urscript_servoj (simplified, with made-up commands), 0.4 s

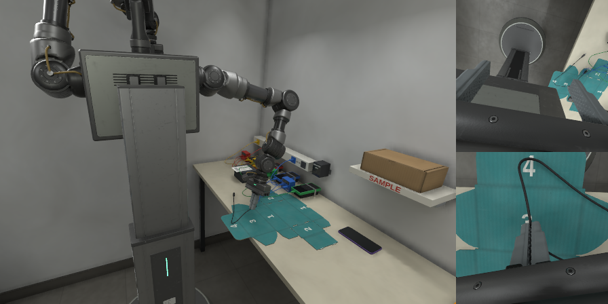R joints -23 79 -91 115 20 -17 -26, -70 -418 73, -7 28 -96, 97 24 0, 2. L joints 162 -3 -103 112 -31 57 -130, 260 -58 639, 0 0 -100, 0 -100 0, 110. Torso joints 913. Base. Camera -855 106 653, 85 -42 -32, -44 -90 3
right: servoj([-0.4054, 1.3875, -1.5839, 1.9990, 0.3423, -0.2913, -0.4523])
right: rq_move(250)
left: servoj([2.8326, -0.0584, -1.8012, 1.9586, -0.5388, 0.9869, -2.2729])
left: rq_move(0)
set_torso([0.913])
set_base([0.000, 0.000, 0.0000])

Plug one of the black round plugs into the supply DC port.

right: servoj([-0.4078, 1.4723, -1.5810, 2.0592, 0.3425, -0.2665, -0.4331])
right: rq_move(255)
left: servoj([2.8319, -0.0582, -1.8022, 1.9588, -0.5388, 0.9865, -2.2738])
set_base([0.000, 0.000, -0.0005])
